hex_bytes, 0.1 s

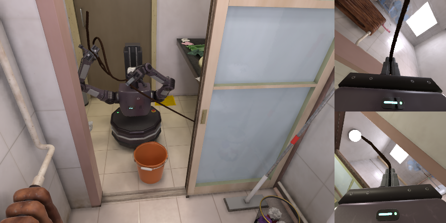R -463 474 1342, 28 -43 -86, -57 64 -51, 4. L -212 605 1178, -22 -9 -97, 64 -76 -7, 4. Camera 1556, 2 56 83, 100 -4 0

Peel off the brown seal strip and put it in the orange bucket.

8108087F2800800800FF08226F487387281286EFFF
